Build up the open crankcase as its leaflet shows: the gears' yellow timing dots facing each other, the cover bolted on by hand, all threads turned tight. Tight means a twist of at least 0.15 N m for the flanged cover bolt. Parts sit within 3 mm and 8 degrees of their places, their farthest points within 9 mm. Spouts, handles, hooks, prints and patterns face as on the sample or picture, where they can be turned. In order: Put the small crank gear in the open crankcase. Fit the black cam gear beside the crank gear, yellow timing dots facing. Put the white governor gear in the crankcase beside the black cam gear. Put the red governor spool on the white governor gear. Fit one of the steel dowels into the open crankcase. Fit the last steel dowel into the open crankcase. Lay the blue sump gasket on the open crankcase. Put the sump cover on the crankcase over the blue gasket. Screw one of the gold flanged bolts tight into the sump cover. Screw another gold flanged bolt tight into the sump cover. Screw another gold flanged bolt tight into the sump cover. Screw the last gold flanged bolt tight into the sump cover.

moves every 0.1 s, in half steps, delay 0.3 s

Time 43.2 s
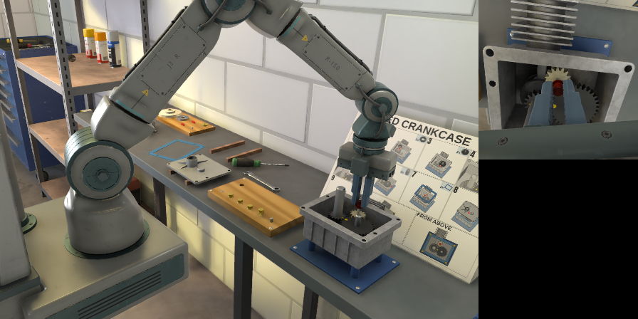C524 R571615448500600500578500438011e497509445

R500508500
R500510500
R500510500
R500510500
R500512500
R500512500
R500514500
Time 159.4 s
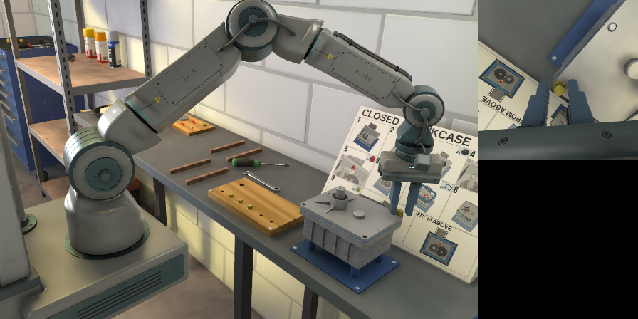C524 R590614437501600500400500491022e509524451

R500500500500390500500
R500500500500390500500e499492477
R497500500500390500500
R500500500500390500500
R500498500500390500500
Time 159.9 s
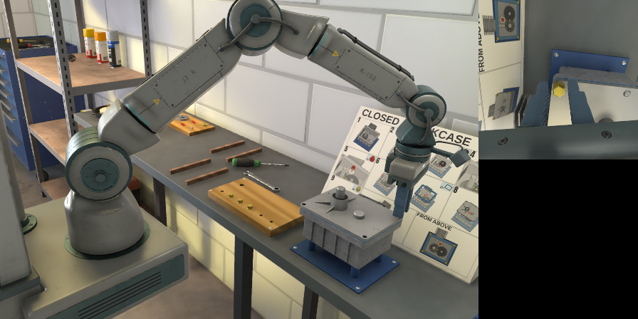C524 R590614437501600500455500411022e509521443

R500498500500390500500
R500500500500390500500
R500500500500390500500
R500500500500390500500
R500500500500390500500
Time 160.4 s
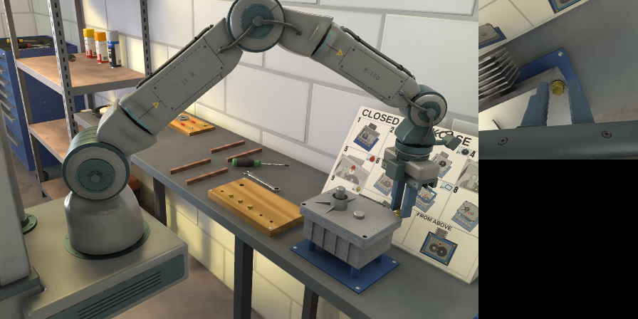C524 R590614437500600500551500414022e509519435

R499500498500390500500
R499500498500390500500
R500500500500390500500
R500500500500390500500
R500500500500390500500
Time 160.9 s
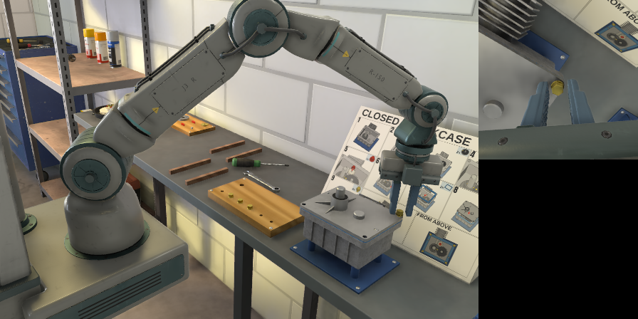C524 R590614437500600500600500498022e510519427

R500500500500398500500
R500500500502436499500
R500500500502476499500
R500498500500496500500
R500500500500500500487
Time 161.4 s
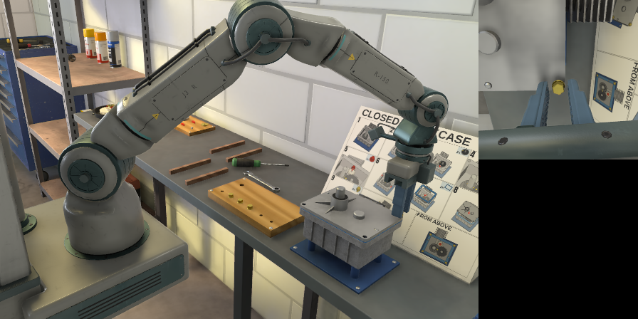C524 R590614437500600500566500575022e511520420

hold
hold
hold
R500500500500508500496
R500500500500544500500
R500500500500586500500
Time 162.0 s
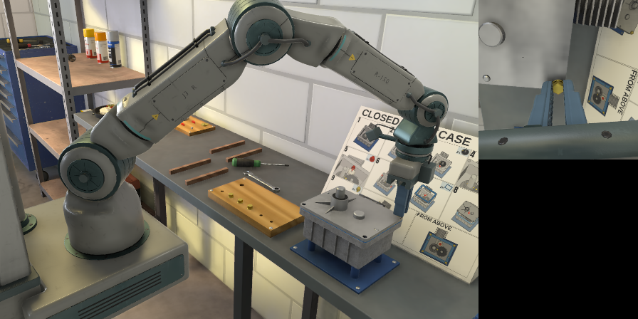C524 R590614437500600500564500577012e511520420

R500502500500606500500
R500502500500610500500
R501502502500610500500
R501502502500610500500
R501502502500610500500
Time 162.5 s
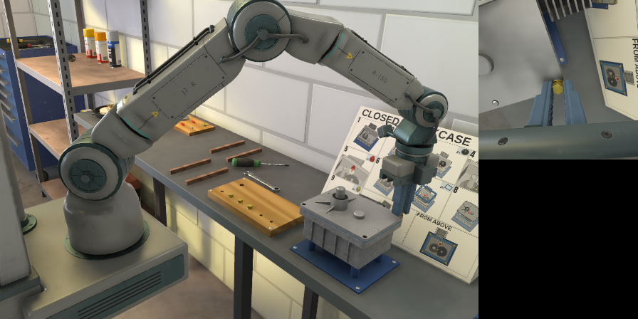C524 R590614437501600500597499525012e510519425

R501502502500610500500
R503502500500610500500
R503502500500610500500
R503502500500610500500
R503502500500610500500
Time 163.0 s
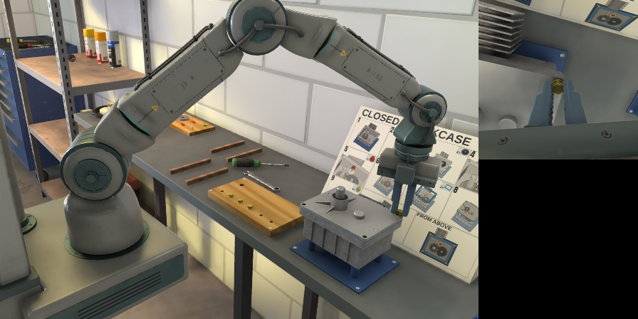C524 R589614437500600500573500432012e509519433

R503502500500610500500e499508537
R504502499500610500500
R504502499500610500500
R504502499500610500500
R504502499500610500500
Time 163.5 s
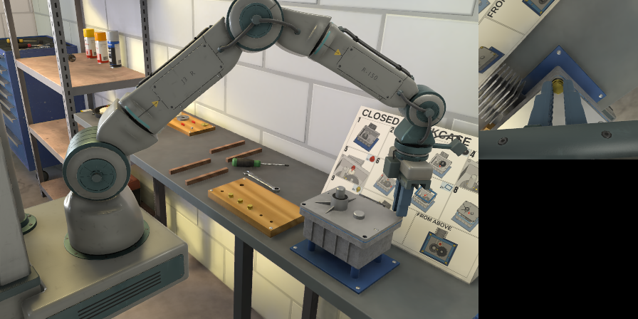C524 R589614437500600500482500402012e509521442

R503502497500612500500
R503502497500612500500
R503502497499610498500
R503502497499610498500
R502502496500610500500
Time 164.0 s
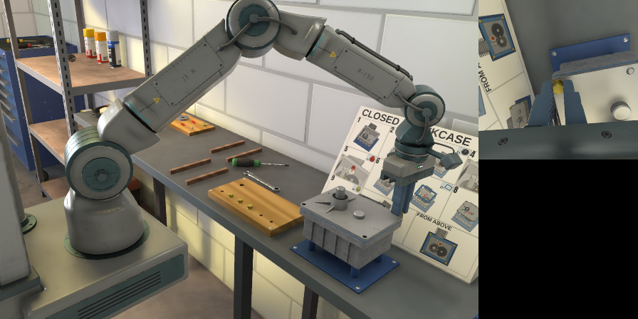C524 R590614438500600500407500463012e509523450

R502502496500610500500
R500502497500610500500
R500502497500610500500
R500502497498604501500
R500502497498566501500
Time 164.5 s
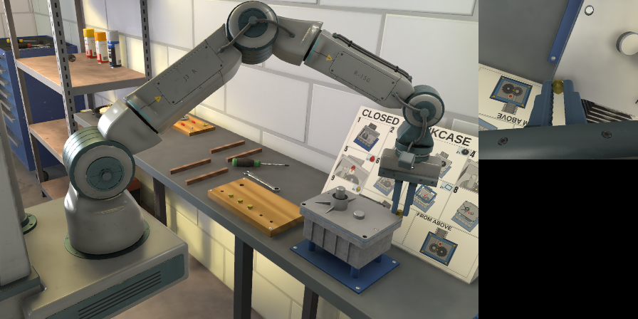C524 R590614438500600501419500559012e509527457

hold
R499502498500504500500
hold
hold
R499502498498498501510
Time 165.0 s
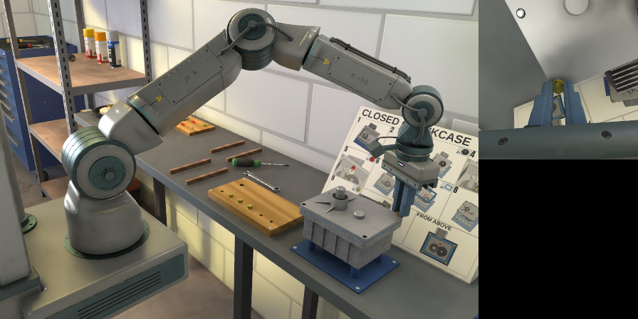C524 R590614438500600500466500594012e509530460

hold
R500500500500500500500
R500498500
R500498500500492500500e500502503
R500500500500454500500e499496496
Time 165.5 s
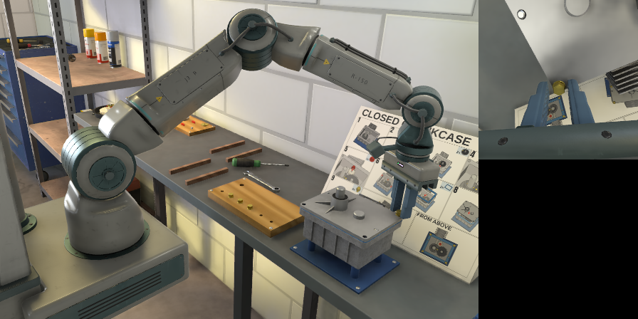C524 R590614437500600500466500594022e509530460

R500500500500414500500
R499500498500394500500
R500500500500390500500
R501500502500390500500
R500500500500390500500
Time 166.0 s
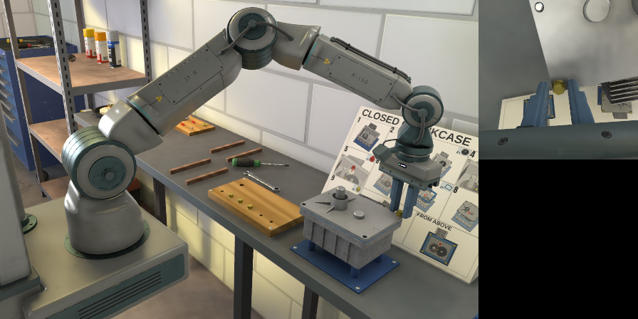C524 R590614437500600500431500572022e509528457

R500498500500390500500
R499500498500390500500
R500500500500390500500
R500500500500390500500
R500498500500390500500
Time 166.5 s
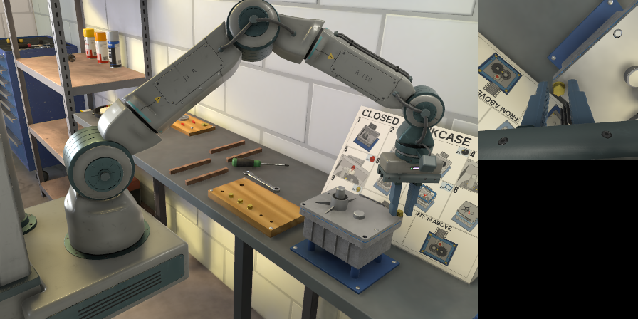C524 R590614437500600500402500480022e509523449

R500498500500390500500
R500500500500390500500
R500500500500390500500
R500500500500390500500
R500500500500390500500e502498477
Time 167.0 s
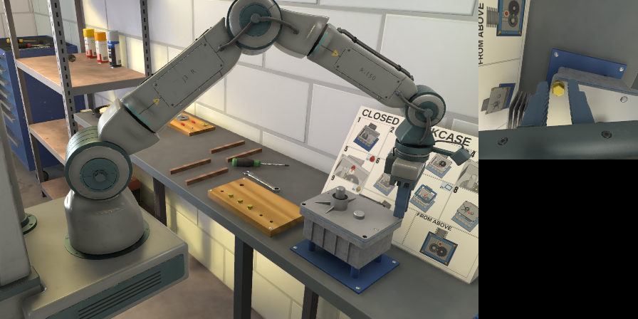C524 R590614437501600500464500407022e509520441

R500500500500390500500
R500500500500390500500
R499500498500390500500
R499500498500390500500
R498500501500390500500
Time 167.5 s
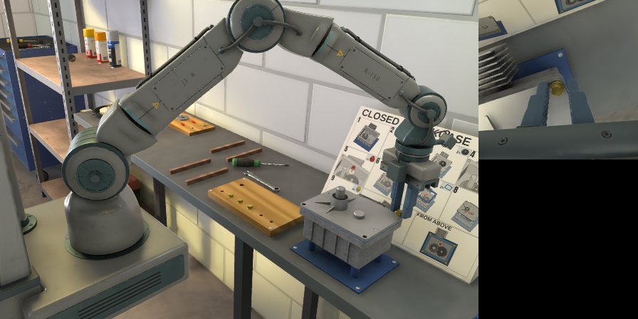C524 R590614437501600500560500420022e509519434

R500500500500390500500
R500500500500390500500
R500500500500392500500
R500500500500392500500
R500500500500398500500
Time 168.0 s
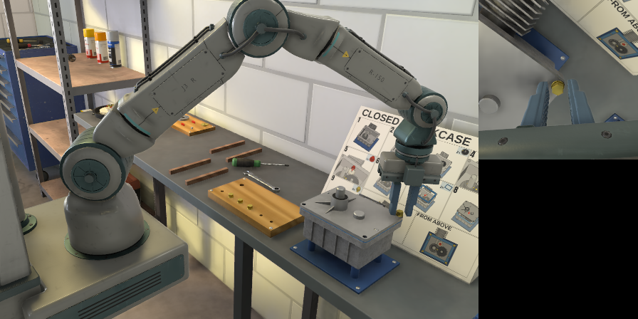C524 R590614437500600500600500508022e510519425

R500500500500434500500
hold
R500500500500496500500
R500500500500500500487
hold
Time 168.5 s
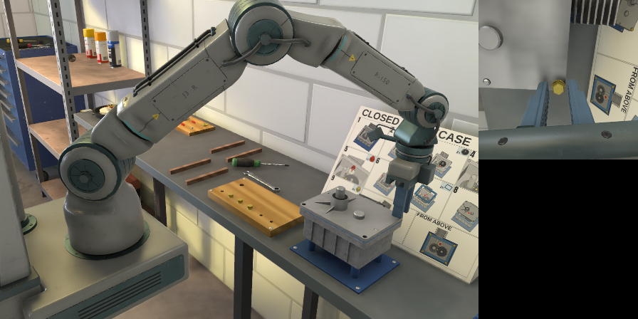C524 R590614437500600500565500576022e511520420

hold
hold
R500498500500508500496
R500500500500544500500
R500500500500586500500
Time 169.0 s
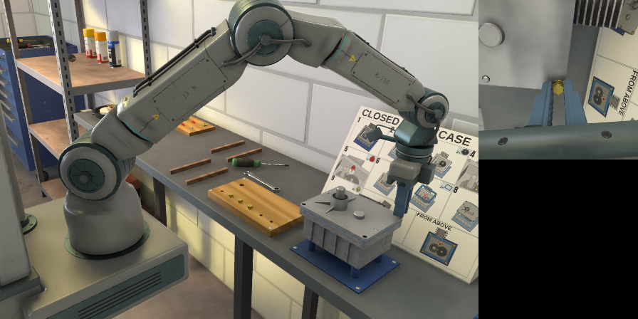C524 R590614437500600500564500576012e511520420

R500500500499606498500
R500500500499610498500
R501500502500610500500
R501500502500610500500
R501500502500610500500
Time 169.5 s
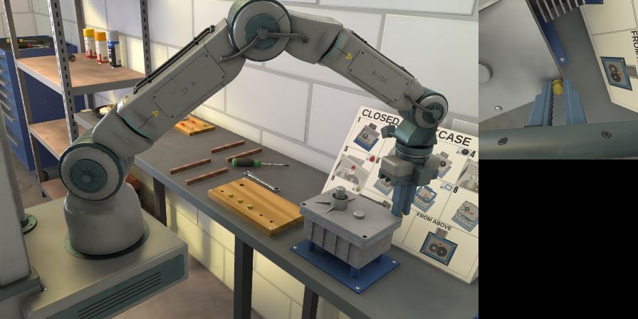C524 R590614437500600500599500515012e510519426

R501500502500610500500
R503500500500610500500
R503500500500610500500
R503500500500610500500
R503500500500610500500
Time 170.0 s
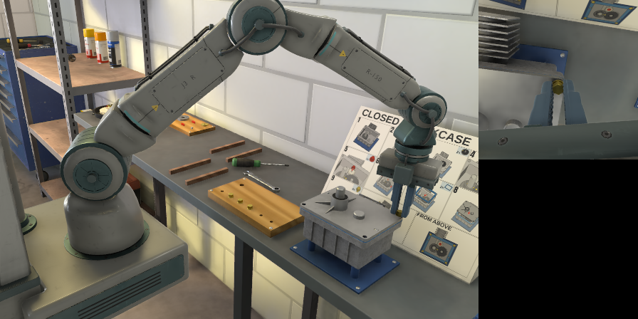C524 R589614437500600500566500425012e509519433

R503500500500610500500
R504500499500610500500
R504500499500610500500
R504500499500610500500
R503500497500610500500
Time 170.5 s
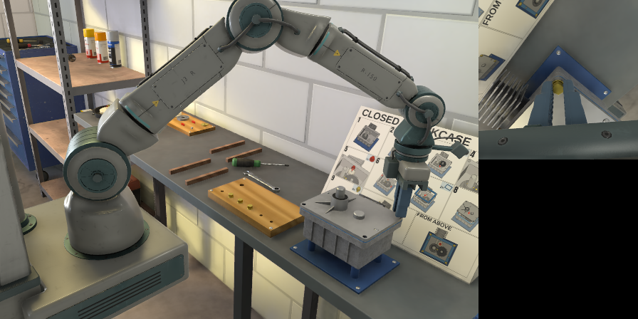C524 R589614437500600500472500404012e509521441

R503500497500610500500e499514537
R503500497500610500500
R503500497500610500500
R503500497500610500500
R502500496500612500500
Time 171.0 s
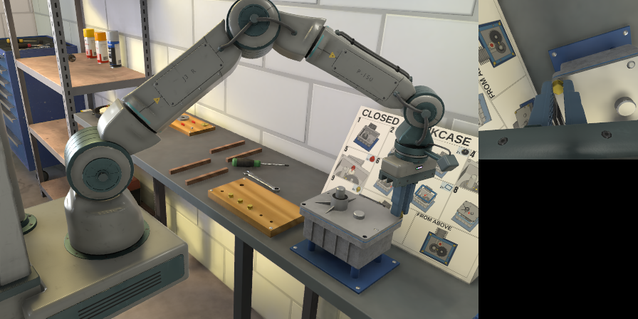C524 R590614438500600500404500472012e509524450

R502500496498612501500
R500500497498610501500
R500500497500610500500
R500500497500602500500
R500500497498566501500
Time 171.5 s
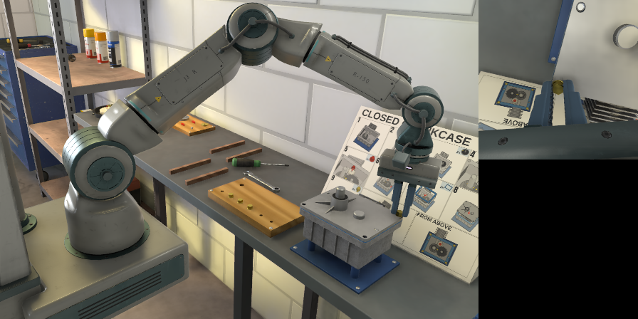C524 R590614438500600500426500567012e509528457

hold
R500500497500504500500
hold
hold
R499500498500500500510
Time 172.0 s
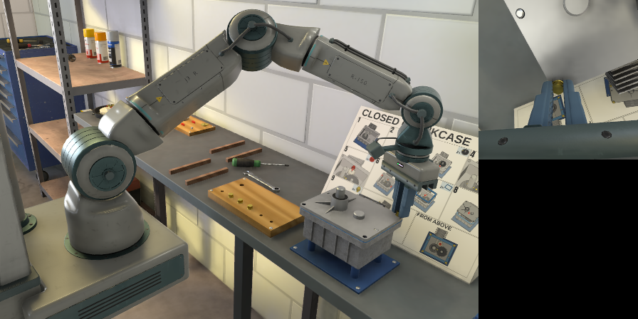C524 R590615438500600500466500594012e509530461

hold
hold
R500500500
R500500500500492500500
R500500500500454500500
R500500500500414500500
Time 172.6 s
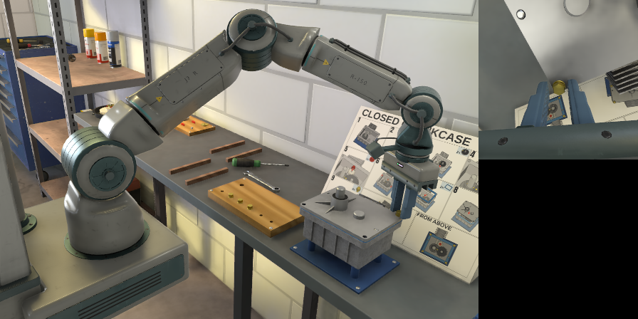C524 R590614437501600500467500594022e509530461

R500500500500394500500
R500500500500390500500
R500498500500390500500
R500498500500390500500e499488477
R500500500500390500500
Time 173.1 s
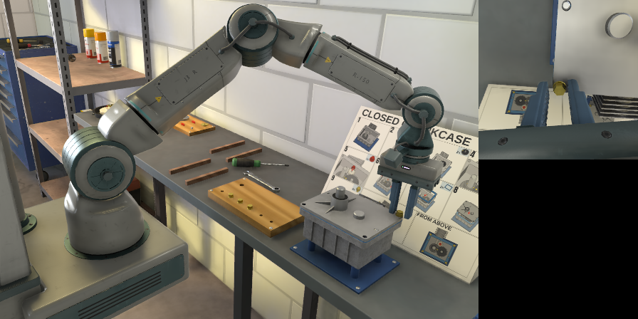C524 R590615437500600500413500549022e509527455

R498500501500390500500
R500498500500390500500
R500500500500390500500
R500502500500390500500
R500500500500390500500
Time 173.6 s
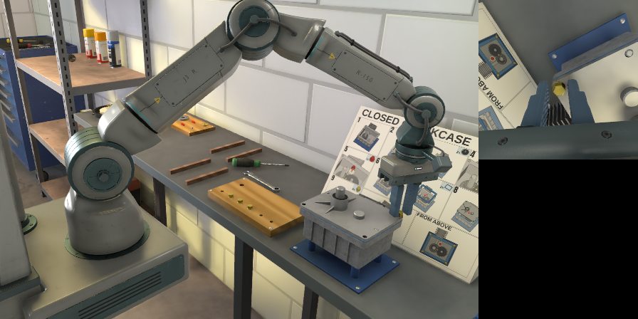C524 R590614437500600500412500452022e509523448

R499498498500390500500
R500500500500390500500
R500500500500390500500
R500498500500390500500
R500498500500390500500
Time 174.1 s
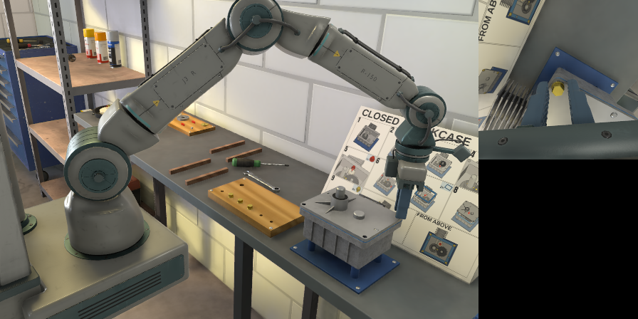C524 R590615437500600500493500400022e509520440

R500500500500390500500
R500502500500390500500
R500500500500390500500
R500500500500390500500
R500500500500390500500
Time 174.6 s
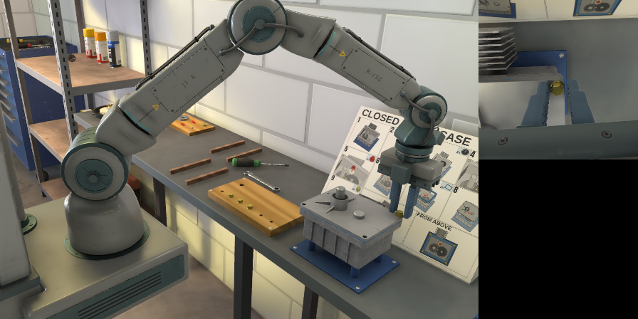C524 R590614437500600500581500441022e510519432

R499500498500390500500
R499500498500390500500
R500500500500390500500
R500500500500398500500e503502479
R500500500500436500500
